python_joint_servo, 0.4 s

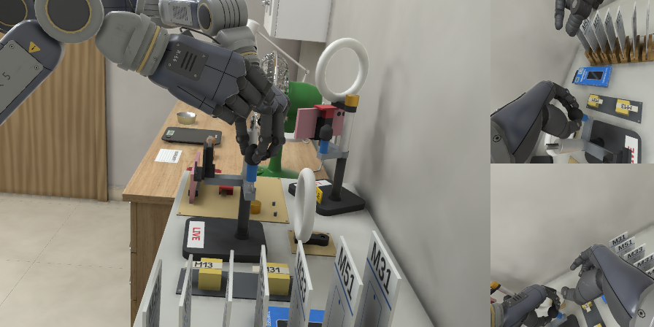R joints 21 53 -33 96 32 -71 76, 633 -71 326, 36 78 -50, 91 -42 0, 23, tips 15 20 125, 15 73 126, 7 44 74, -10 40 66, -21 39 59. L joints 24 95 -90 70 85 -55 15, 628 44 209, 0 -1 -100, -83 55 -1, 19, tips 15 -29 124, 24 -62 125, 6 -63 124, -10 -43 56, -22 -42 51. Torso joints 586. Camera 734 -658 453, -15 92 -35, 98 20 9
right.servo_j([0.366, 0.922, -0.568, 1.682, 0.566, -1.244, 1.324])
right.gripper.move(0.023)
right.move_thumb(0.015, 0.020, 0.125)
right.move_index(0.015, 0.073, 0.126)
right.move_middle(0.007, 0.044, 0.074)
right.move_ring(-0.010, 0.040, 0.066)
right.move_little(-0.021, 0.039, 0.059)
left.servo_j([0.424, 1.657, -1.569, 1.230, 1.488, -0.964, 0.270])
left.gripper.move(0.019)
left.move_thumb(0.015, -0.029, 0.124)
left.move_index(0.024, -0.062, 0.125)
left.move_middle(0.006, -0.063, 0.124)
left.move_ring(-0.010, -0.043, 0.056)
left.move_little(-0.022, -0.042, 0.051)
torso.move(0.586)

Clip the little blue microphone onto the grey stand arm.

right.servo_j([0.366, 0.921, -0.568, 1.683, 0.565, -1.243, 1.324])
right.move_ring(-0.010, 0.041, 0.066)
right.move_little(-0.021, 0.039, 0.060)
left.servo_j([0.417, 1.642, -1.576, 1.219, 1.481, -0.962, 0.272])
left.gripper.move(0.004)
left.move_thumb(0.018, -0.051, 0.117)
left.move_index(0.022, -0.050, 0.121)
left.move_middle(0.005, -0.053, 0.121)
left.move_ring(-0.011, -0.042, 0.056)
left.move_little(-0.021, -0.041, 0.052)
